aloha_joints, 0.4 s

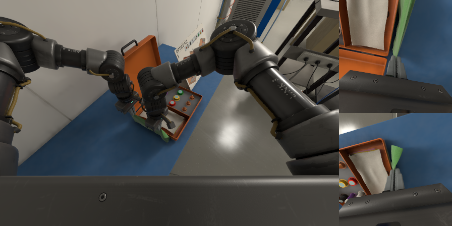R joints 93 -11 -112 98 -68 0 140, 398 53 132, 0 0 -100, -86 52 0, 2. L joints 96 25 -118 107 -64 -2 -130, 483 193 131, 0 1 -100, -85 52 1, 2. Torso joints 811. Base. Head 0 57. Camera 121 0 693, 54 0 -84, 0 -100 0
[1.681, 0.429, -2.065, 1.872, -1.121, -0.032, -2.277, 0.02, 1.629, -0.189, -1.947, 1.714, -1.178, 0.006, 2.438, 0.02, 0.811, 0.000, 0.000, 0.000, -0.002, 1.000]

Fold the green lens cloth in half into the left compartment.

[1.634, 0.372, -2.073, 1.736, -1.095, -0.020, -2.343, 0.03, 1.594, -0.155, -1.989, 1.651, -1.149, -0.007, 2.346, 0.02, 0.811, 0.000, 0.000, 0.000, -0.002, 1.000]
